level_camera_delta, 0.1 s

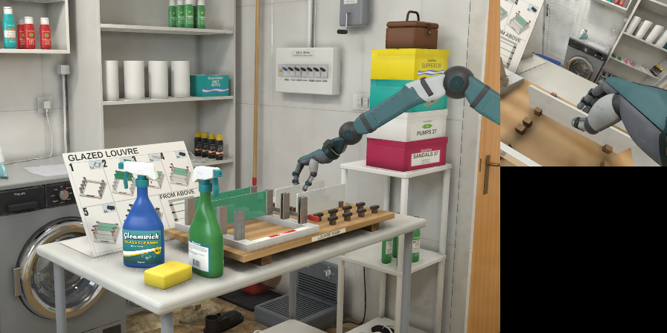R 170 404 2009, -31 93 -21, -69 -7 72, 18, tips 15 30 124, 21 64 126, 4 63 125. Base. Camera 520, 0 17 99, 100 -1 0

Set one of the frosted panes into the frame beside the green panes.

R500507500500500500501t500500500m500500500 B500500500
